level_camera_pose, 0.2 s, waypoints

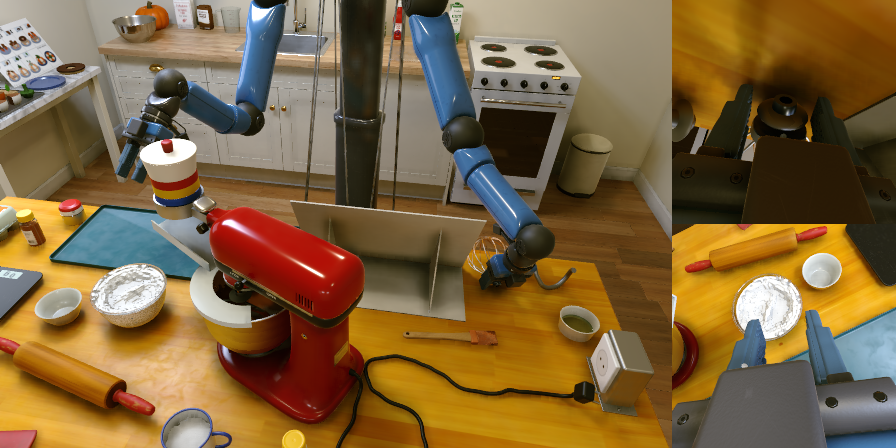R -454 536 900, -35 66 -67, -89 0 46, 40. L 410 816 854, -6 91 41, -99 0 -14, 56. Base. Camera 837, 0 60 80, 100 -1 0
R386634475465566433411500546040 L603704464494591541401500486056 B500500500

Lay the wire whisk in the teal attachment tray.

L602704464494591541401500486062
